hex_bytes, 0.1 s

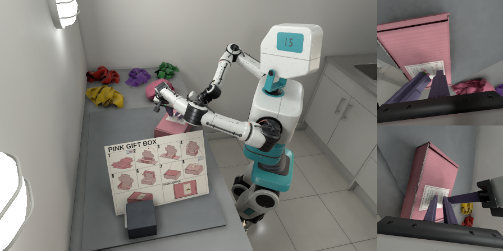R -1 941 1248, -68 72 12, -71 -69 13, 17. L -47 948 1270, 16 89 43, -94 0 34, 0. Base. Camera 1932, 4 63 78, 100 -6 0

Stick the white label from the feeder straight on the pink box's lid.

8057C27EC800800800DDA800800800800800800FFB800800800
